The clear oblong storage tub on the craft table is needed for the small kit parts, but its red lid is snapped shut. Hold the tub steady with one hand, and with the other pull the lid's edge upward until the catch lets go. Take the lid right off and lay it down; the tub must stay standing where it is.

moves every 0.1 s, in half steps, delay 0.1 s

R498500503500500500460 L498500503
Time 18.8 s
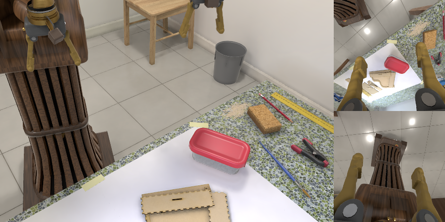C542 R431614422500600500404500471100e357546412 L529604453500600500596501529100e464512479

R504496501500500497460 L497498500498494503500
R514494498500502493460 L498498496496486509500
R522492494501504486460 L496498492493476517500
R529490491501504481465 L494498488490468520500
R533490489503504480500 L494498485488462523500
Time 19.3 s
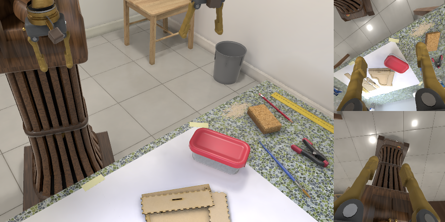C542 R434613421505600500404505472040e357546412 L529604452493600497592507538100e466513479

R534488488501504478500 L492498484489460524500
R534488488501504478500 L494498485488462526500
R536488489501504478500 L494498485488462526500
R536488489501504478500 L494496485487462525500
R536488489501506478500 L495496484488460523500
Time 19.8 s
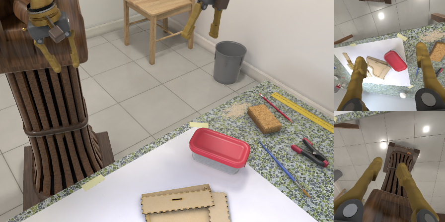C542 R442611418521598501405520475030e355548411 L527604448478596484574528561100e474514481

R534488488502506477500 L495496484488460523500e535524483
R534488488502504477500 L495496484489462524500e533524482
R533488489502504477500 L495498484488462526500e534524485
R534488491501504478500 L495498484488462526500
R534488491501504478500 L495498484487462525500
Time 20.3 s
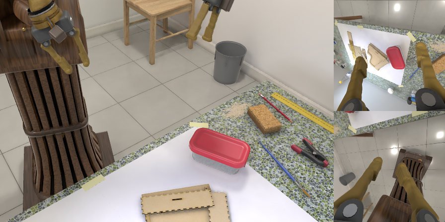C542 R449609414537593502409536479030e354551409 L526603443468589467547545576100e479515483

R536488489501504478500 L495496484488462523500
R534486488501506478500 L495496484488460523500
R534486488501506478500 L495496484489460524500
R533486489501504478500 L496496485488462526500
R533488489501504478500 L496496485488462526500
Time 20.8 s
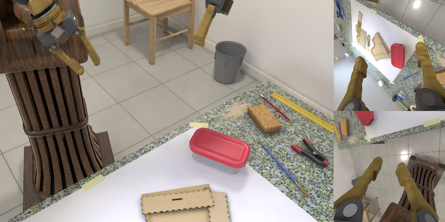C542 R457606411551586502415550483030e353553408 L525603439465579449513558581100e483516487

R533488489501504478500 L497496483487462525500e518516489
R534486488502504477500 L497496483488460523500e515514486
R534486488502504477500 L497496483488460523500
R534486488501506478500 L497496483489462524500
R534486491503506480500 L496496485489462524500
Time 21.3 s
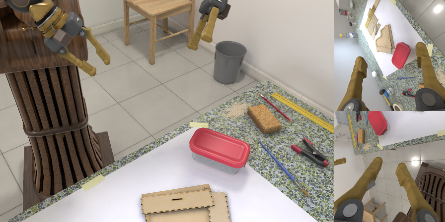C542 R465604408564577501424564486030e353557407 L525602435468566432478564573100e486516490

R533488492503506480500 L498496486489462524500
R533488489501504478500 L498496486487462525500
R533488489501504478500 L499496484487462525500
R532486491501504478500 L499496484489462524500e510510487
R532486491501504478500 L500496487489460524500e506508485
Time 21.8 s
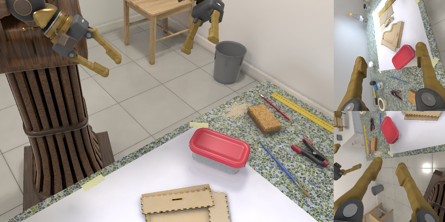C542 R473601405575566500435575490030e355560406 L525602430479554419447563556100e487515494

R530486490501506478500 L498496486489460524500e504508481
R532486491501506478500 L498496486489462524500e496510465
R532488494501504478500 L501496486489462524500e491512456
R530488493501504478500 L500498487488462523500e493512460
R530486493501504478500 L498498486488460523500e497510470
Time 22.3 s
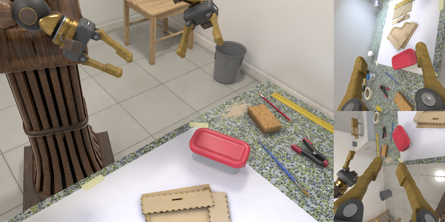C542 R480599402585553498447585493030e357564405 L525601426495545411422554532100e486514494

R531486495501504478500 L500498487488462523500e501508476
R531486495501506478500 L501496488488462526500e499508474
R529488494501506478500 L500496487488462526500
R528488496503504480500e527554500 L500496487489460524500
R527490500504504478500e524558501 L500498487489462524500
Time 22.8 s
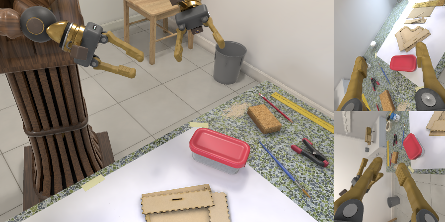C542 R489596398593537496462593496030e361570406 L525601422516536408407538499100e483513492

R526490499501504478500 L501498488489462524500
R527490500501504478500 L501498488488462523500
R528492503501504478500 L500498490488460523500
R528490503504504478500 L500498490489460524500e473510445
R528492503504504478500 L500498490488462526500e454512428
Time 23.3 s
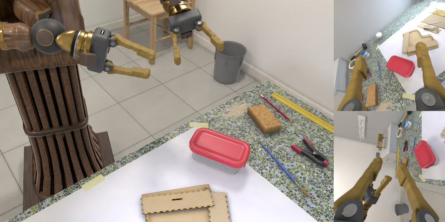C542 R495593395597524494476597498030e365578406 L525601419535534412407521471100e480513489

R526490505501504478500 L500498490488462526500e433518413
R522492507501504481500 L500500490489464522500e411526399
R518492509500504483500 L500500493491468518500e382544380
R513496512501502488500 L499498494493478512500e389552391
hold
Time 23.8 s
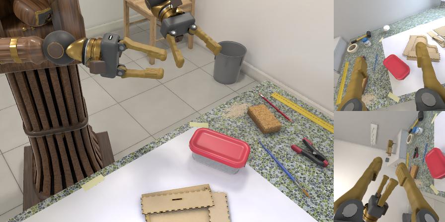C542 R502591392599509491491600500030e372591410 L525601416552535422416501445100e458516470

R499500519
hold
R495502524500500500500
hold
hold
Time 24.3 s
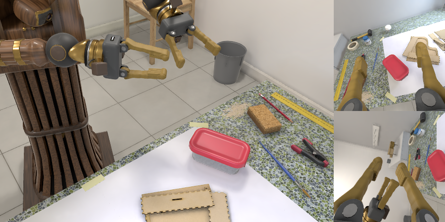C542 R503591391599507491493600501030e372591410 L525601416553534422417500444100e454518468

hold
hold
hold
hold
R491502526 L500496507
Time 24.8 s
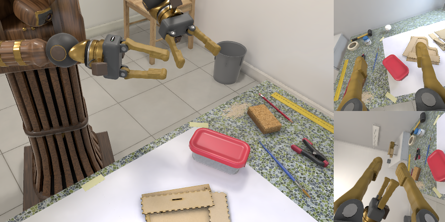C542 R503591391599507491493600501030e372592410 L525601416553534422417500444100e454518468

R491500526
hold
hold
hold
R495506521 L500500503
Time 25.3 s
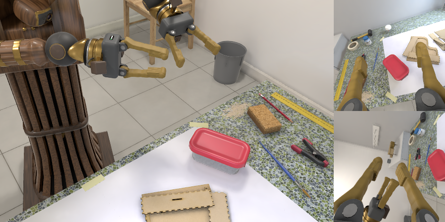C542 R502590392599507491493600501030e372592410 L525601416553534422417500444100e454518468

R495510521e506480499 L499506504e499524477
R495520521e506490499 L499514504e499532477
R495530521e506500499 L499526504e500544480
R495540521e506512499 L500536503e503552482
R495550521e506522499 L500546503e506562482
